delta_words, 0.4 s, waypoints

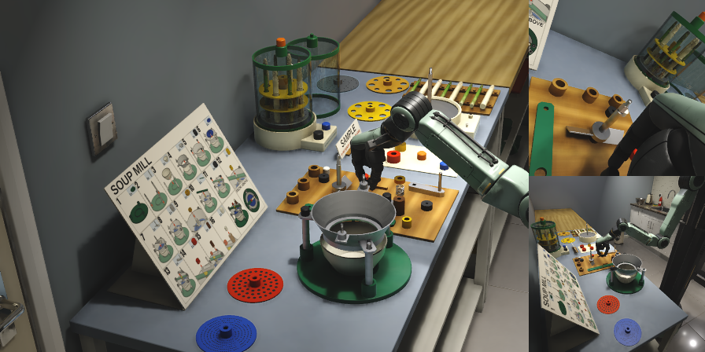R 187 985 1702, -2 100 4, -50 -4 87, 6, tips 19 37 149, 21 71 150, 8 54 78, -13 50 69. Base. Camera 1059, -3 49 87, 100 6 0

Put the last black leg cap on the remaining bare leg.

R right 23 up 46 near 69 ccw 17 close 6t501507499i501494498m500499500r500500500 B500500500
